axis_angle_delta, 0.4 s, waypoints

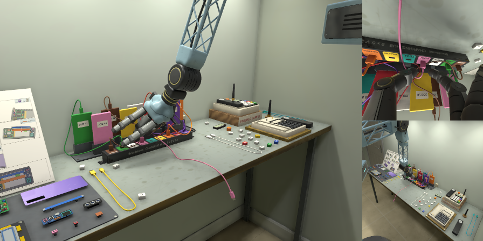R 554 642 899, 38 50 -78, -74 67 7, 26, tips 0 -25 176, 30 128 154, 0 24 178, -30 128 154. Base. Camera -398 589 1231, 95 -9 -29, -9 -100 0

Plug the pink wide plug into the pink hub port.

position: -1.6 -2.2 3.2; gripper: 2.8; thumb: 0.0 -0.1 0.0; index: 0.0 0.0 -0.1; middle: 0.0 -0.1 0.0; ring: 0.0 0.1 -0.1
base: 0.0 0.0 0.0
